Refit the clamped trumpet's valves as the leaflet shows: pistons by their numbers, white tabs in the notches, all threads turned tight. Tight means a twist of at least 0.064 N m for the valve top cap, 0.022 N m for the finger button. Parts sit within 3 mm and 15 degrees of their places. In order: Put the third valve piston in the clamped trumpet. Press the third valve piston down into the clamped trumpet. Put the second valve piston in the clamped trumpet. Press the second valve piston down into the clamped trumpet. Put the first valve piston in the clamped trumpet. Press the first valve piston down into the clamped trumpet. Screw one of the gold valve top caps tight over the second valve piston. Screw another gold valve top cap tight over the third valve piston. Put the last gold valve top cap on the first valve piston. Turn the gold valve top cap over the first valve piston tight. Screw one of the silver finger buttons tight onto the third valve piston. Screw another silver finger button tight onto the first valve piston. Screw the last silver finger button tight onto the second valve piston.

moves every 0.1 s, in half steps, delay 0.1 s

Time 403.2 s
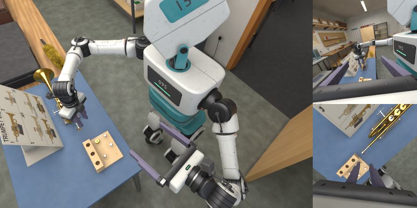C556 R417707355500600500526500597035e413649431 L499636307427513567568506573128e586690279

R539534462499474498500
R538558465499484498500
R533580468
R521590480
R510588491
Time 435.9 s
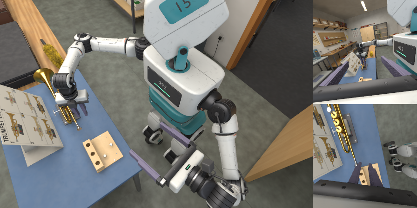C556 R415706364499600500598500522027e414650440 L499636307427513567568506573128e586691278

R584502435
R584506435
R581520438
R574538444
R560562454
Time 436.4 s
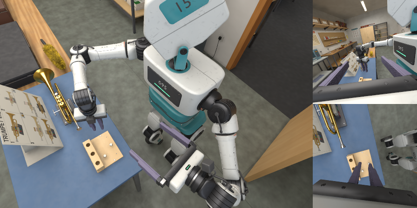C556 R438709347500600501598500522027e414652419 L499636307427513567568506573128e586691278

R544582465
R524592481
R509590493
R502572499
R500550500
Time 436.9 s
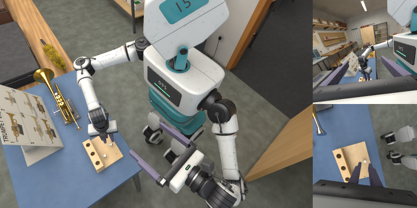C556 R447732341500600501598500522027e418662410 L498636307427513567568506573128e586691278

R500526500
hold
hold
hold
hold
R500518500
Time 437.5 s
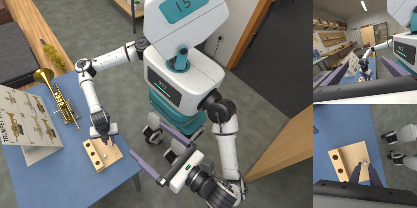C556 R447737341500600500598500522027e418666410 L499636307427513567568506573128e586691278

R500536500
R500538500
R500532500
R500518500
hold
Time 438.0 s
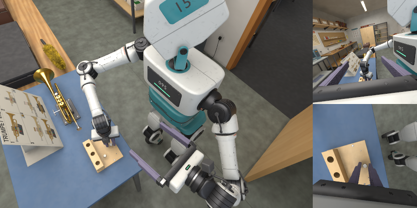C556 R447745341500600500598500522027e419669410 L499636307427513567568506573128e586691278

hold
hold
R500500500500500500473
hold
hold
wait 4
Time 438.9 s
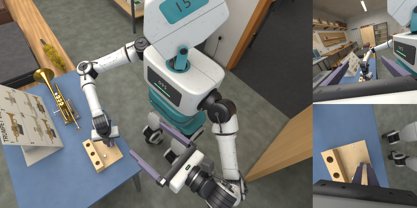C556 R447745341500600500598500522015e419670410 L499636307427513567568506573128e586691278

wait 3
R500476500
R500448500
R500424500
R498408501
R493398504
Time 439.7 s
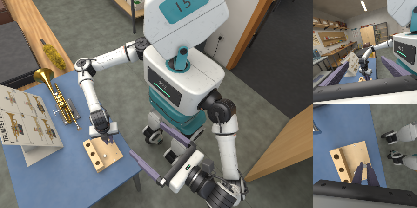C556 R447732341500600500598500522015e418665410 L499636307427513567568506573128e586691278

R486396510
R469404523
R453418534500498500500
R448442537500484500500
R448464537502470499500
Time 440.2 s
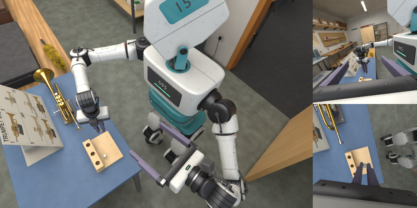C556 R438706346500600499597500524015e415652416 L499636307427513567568506573128e586691278

R438480540502464499500
R428488549500462500500
R418496556500464500500
R413502559501466502500
R413502559501466502500
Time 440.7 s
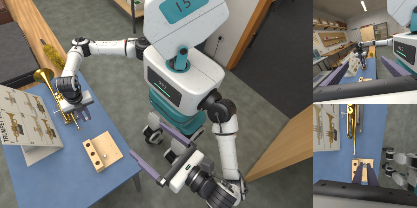C556 R419702360501600500583500555015e413650431 L499636307427513567568506573128e586691278

R413502561501464502500
R411502562501464502500
R411502560501466502500
R411504560500466500500
R413504559500466500500
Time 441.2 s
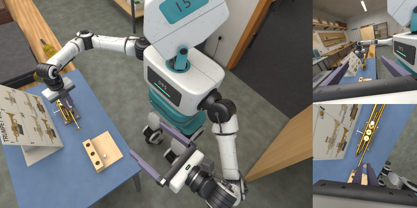C556 R394703376500600499561500579015e415650446 L499636307427513567568506573128e586691278

R420502555501468502500
R432502548501472504500e501488512
R448502537502480501500e502488506
R465500524501486502500e500498500
R482500511501492502500
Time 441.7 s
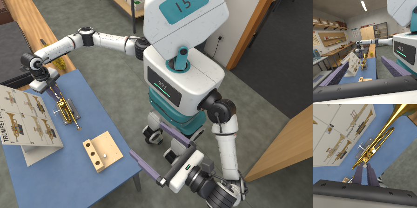C556 R375703389501600500539500592015e416648451 L499636307427513567568506573128e586691278

hold
hold
hold
hold
R501510498
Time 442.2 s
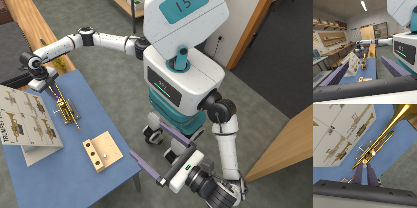C556 R374703390500600500537500593015e416649451 L499636307427513567568506573128e586691278

R503522497
R502526499
R500520500
R500514500
R500510500
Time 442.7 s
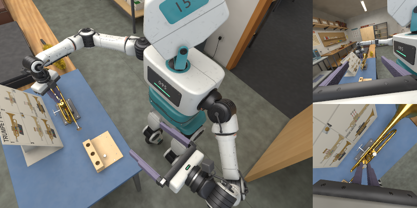C556 R374709390500600500537500593015e416650451 L499636307427513567568506573128e586691278

R500510500
R500508500
R500506500
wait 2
R501504502
R501502502
hold
R499502502
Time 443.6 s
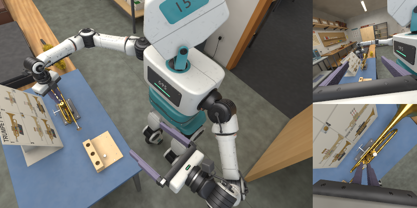C556 R374710390500600500537500593015e416651452 L499636307427513567568506573128e586691278

R499504502
R500504500
R501502498
hold
hold
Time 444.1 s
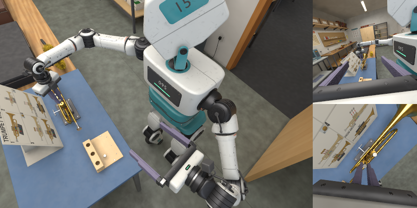C556 R374711390500600500537500593015e416651452 L499636307427513567568506573128e586691278

hold
R500502500500504500500
R500502500500530500500
R500502500499558498500
R502500499499570498500
R502500499500568500500
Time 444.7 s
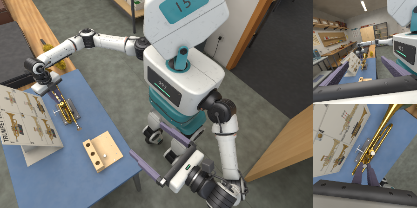C556 R374711390500600500557500582015e416651452 L499636307427513567568506573128e586691278

R502500499500542500500
hold
hold
R502500499499500498510
R502500499500500500503
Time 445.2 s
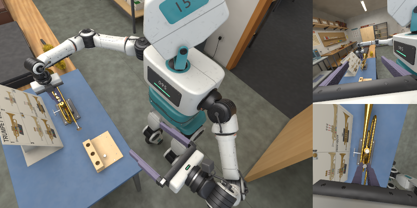C556 R374711390500600500581500559015e416652452 L498636307427513567568506573128e586691278

R501502498
R503502487
R506502478
R511502489
R510500506
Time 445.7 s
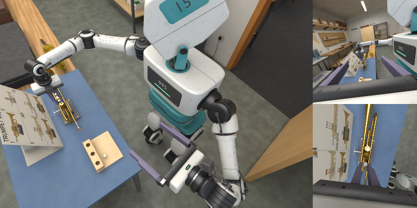C556 R375711388500600500581500559019e416652450 L499636307427513567568506573128e586691278

R493500529
R478500541
R476500527
R484500502501500498500
R505498474
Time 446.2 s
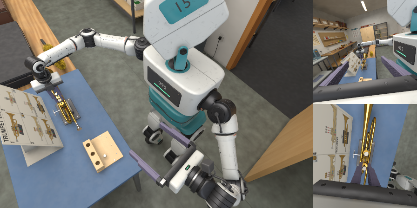C556 R372712393500600500581501559018e417652453 L498636307427513567568506573128e586691278

R522500461
R524498473
R516498500
R495500528
R476502542
